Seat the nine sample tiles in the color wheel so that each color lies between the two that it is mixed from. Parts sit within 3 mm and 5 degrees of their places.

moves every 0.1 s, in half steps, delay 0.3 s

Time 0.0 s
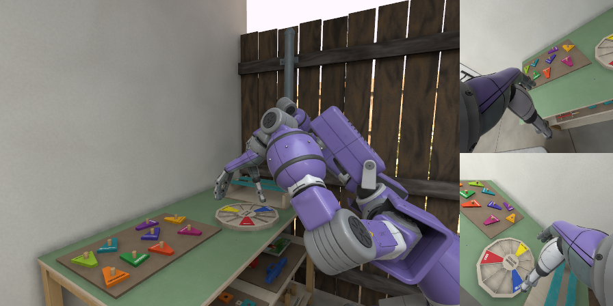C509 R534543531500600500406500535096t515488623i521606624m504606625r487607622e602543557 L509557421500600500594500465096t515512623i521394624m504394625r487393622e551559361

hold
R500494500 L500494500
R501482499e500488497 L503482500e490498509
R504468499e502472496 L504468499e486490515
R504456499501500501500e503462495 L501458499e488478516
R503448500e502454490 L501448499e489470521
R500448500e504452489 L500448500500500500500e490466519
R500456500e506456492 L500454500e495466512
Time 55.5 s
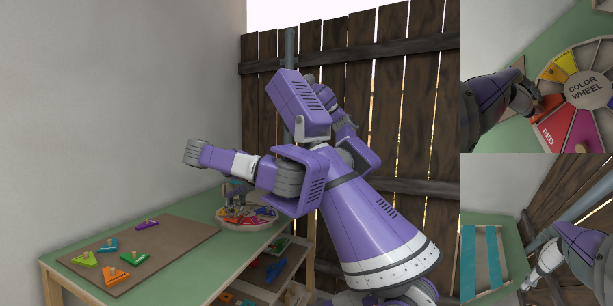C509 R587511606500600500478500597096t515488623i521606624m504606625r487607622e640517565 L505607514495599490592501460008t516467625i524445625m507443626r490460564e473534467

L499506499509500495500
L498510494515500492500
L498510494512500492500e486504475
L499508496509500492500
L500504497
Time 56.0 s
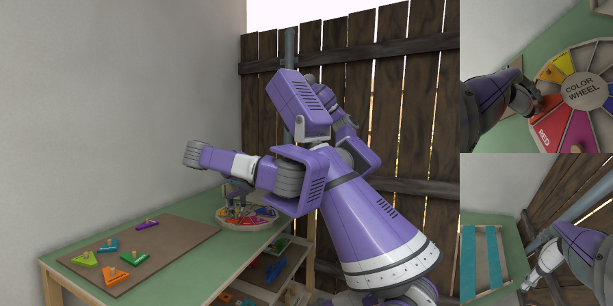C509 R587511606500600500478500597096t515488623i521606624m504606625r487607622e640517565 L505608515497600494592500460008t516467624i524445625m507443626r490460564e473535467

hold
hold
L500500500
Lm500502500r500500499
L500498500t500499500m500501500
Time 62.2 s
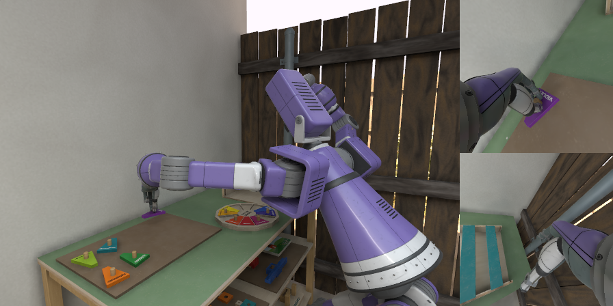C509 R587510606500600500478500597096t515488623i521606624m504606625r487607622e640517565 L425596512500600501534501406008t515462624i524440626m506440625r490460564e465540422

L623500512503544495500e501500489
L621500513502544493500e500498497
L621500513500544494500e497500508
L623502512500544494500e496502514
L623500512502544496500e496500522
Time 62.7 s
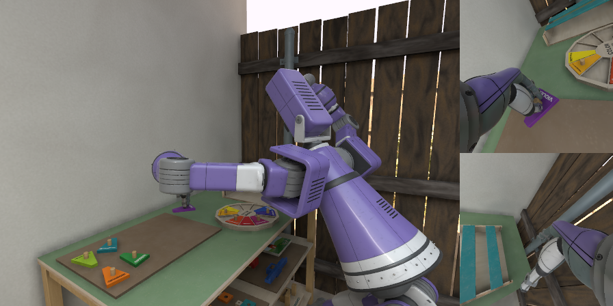C509 R587510606500600500478500597096t515488623i521606624m504606625r487607622e640517565 L454594514503600503498503400008t515462624i524440626m506440625r490460564e466541417

L624500513500544494500e494498532
L621500513500544494500e495498542
L624500513500546494500
L621500513499544496500
L621502513499542496500
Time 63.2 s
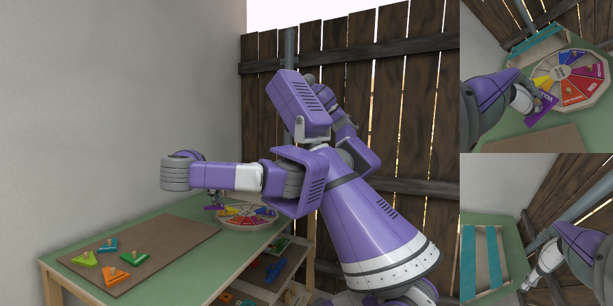C509 R587510606500600500478500597096t515488623i521606624m504606625r487607622e640517565 L491594517508600500455504411008t515462624i524440626m506440625r490460564e465540424

L621504513499542496500e503496582
L620508512499544496500e507496587
L617514511499542496500
L593522509499532496500
L568528507499524496500
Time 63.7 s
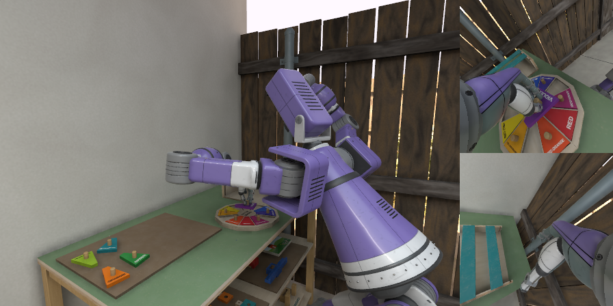C509 R587510606500600500478500597096t515488623i521606624m504606625r487607622e640517565 L521595520510599496425505434008t515462624i524440626m506440625r490460564e465540439

L534530505500512497500
L510526502
L500516500
L500508500500500500500
hold
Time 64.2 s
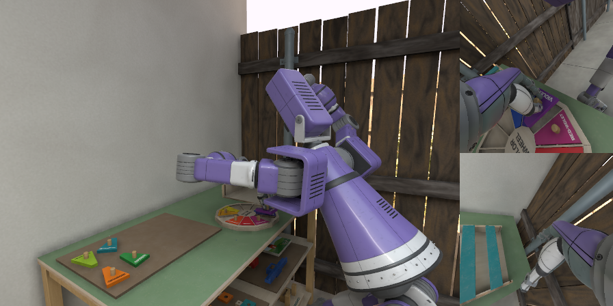C509 R587511606500600500478500597096t515488623i521606624m504606625r487607622e640517565 L539602522511599493412506452008t515462624i524440626m506440625r490460564e468544458

hold
L499500499
hold
hold
L497502500499500499500
L497502500496500498500
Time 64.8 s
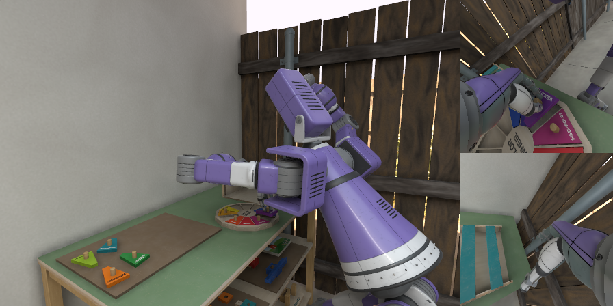C509 R587511606500600500478500597096t515488623i521606624m504606625r487607622e640517565 L539603522511599493412506452008t515462624i524440626m506440625r490460564e468545458

L497502500496500498500
L497504500496500498500
L497508500e501498504
L499510499
L497512500
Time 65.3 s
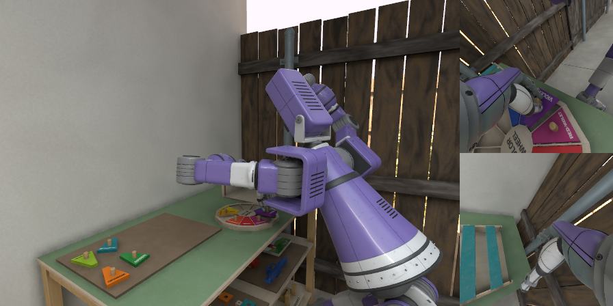C509 R587511606500600500478500597096t515488623i521606624m504606625r487607622e640517565 L539604521512599490412506452008t515462624i524440626m506440625r490460564e468546458

L497514503500500500500
L496512504
L496506504
L494502502
L496502501503500503500
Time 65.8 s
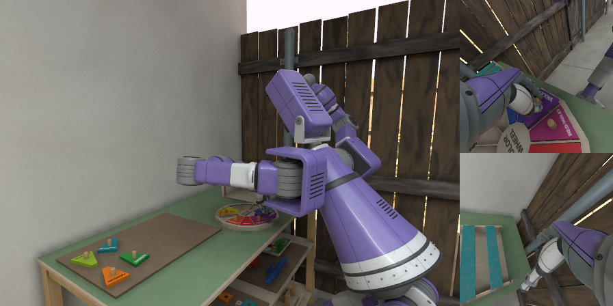C509 R587510606500600500478500597096t515488623i521606624m504606625r487607622e640517565 L538607521512599489412506452008t515462624i524440626m506440625r490460564e468547458

L500506500505500509500
L504510499506500513500
L504510496508500512500
L504506496508500509500
L503504497505500506500
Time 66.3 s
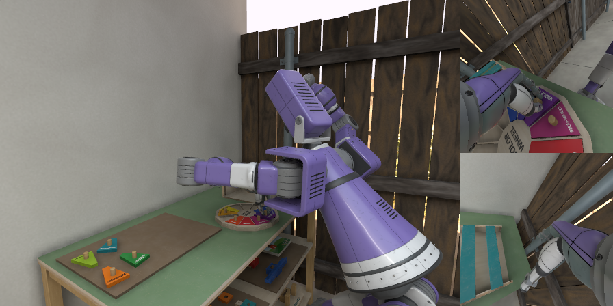C509 R587511606500600500478500597096t515488623i521606624m504606625r487607622e640517565 L537608522508599492412503452007t515462624i524440626m506440625r490460564e468546459

hold
hold
L500498500t500499500r500500499
L500496500i500501500m500501500
L499496501499500501500t500501500i500499500m500499500r500500501
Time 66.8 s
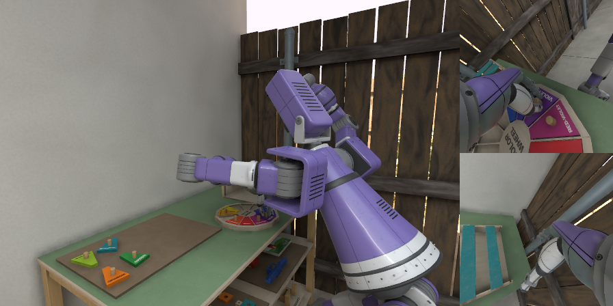C509 R587511606500600500478500597096t515488623i521606624m504606625r487607622e640517565 L538610522502600496412500452007t515462624i524440626m506440625r490460564e469544459

L499494501t500501500i500498500m500498500r500500501
L500486500t500502500i500497500m500497500
L499476499t500503500i500497500m500497500e499482493
L486462491t500507500i500495500m500494500e496474480
L470452478t500512500i500491500m500490500r500500501
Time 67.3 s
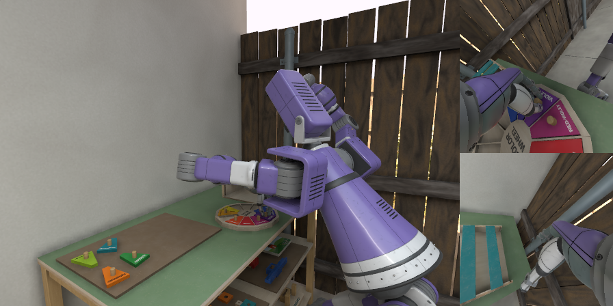C509 R587511606500600500478500597096t515488623i521606624m504606625r487607622e640517565 L538609522502600496412499452010t515464624i524439626m506439625r490460564e469544459

L442460458500498500500t500513500i500490500m500490500
L416472444m500494500r500500501
L403486433500498500500r500500501e486512387
L403494433500498500500e495506389
L405498435500498500500
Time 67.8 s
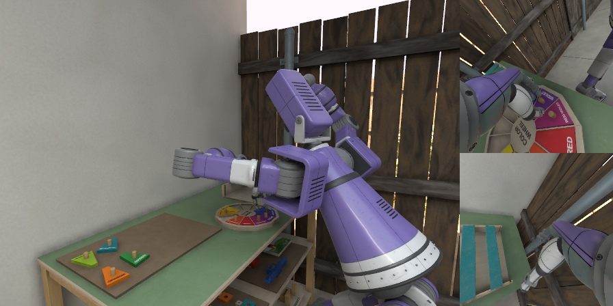C509 R587511606500600500478500597096t515488623i521606624m504606625r487607622e640517565 L531599517501600496412500452031t515475624i524429626m506429625r490460565e466539450

L402500432499498501500
L401502430499498501500
L399500432499496501500
L401502433
L402500435499498501500
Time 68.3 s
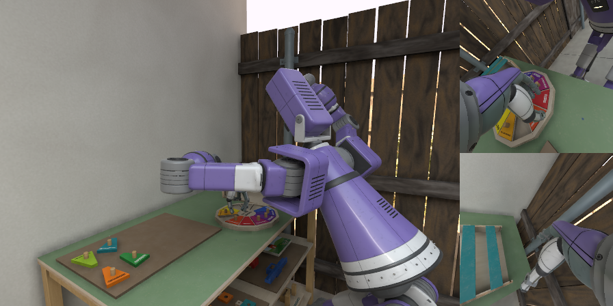C509 R587511606500600500478500597096t515488623i521606624m504606625r487607622e640517565 L505597499502600498414500450038t515479624i524426626m506426625r490460566e465543420

L401500433499498501500
L402502432500498503500t500501500
L399502432500498503500
L405500435499498501500i499501499
Re499500499 L403500436499496501500e505494490
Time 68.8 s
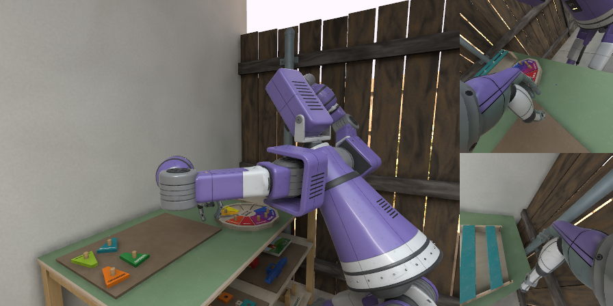C509 R587511606500600500478500597096t515488623i521606624m504606625r487607622e640517565 L478596481501600498415500447038t515479624i524426626m506426625r490460566e471546402

L402502435
L401500433500498503500
L399504432499498501500
L401506433499498501500
L406508436499498501500
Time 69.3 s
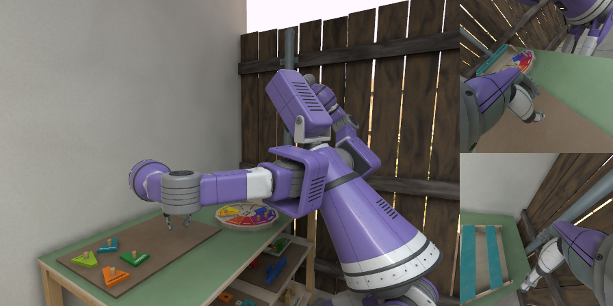C509 R587511606500600500478500597096t515488623i521606624m504606625r487607622e640517565 L452596463501600499416500445038t515480624i523427625m506426625r490460566e473546397

L421512447
L443518463498498504500
L465522478e491500529
L485522492
L494516500
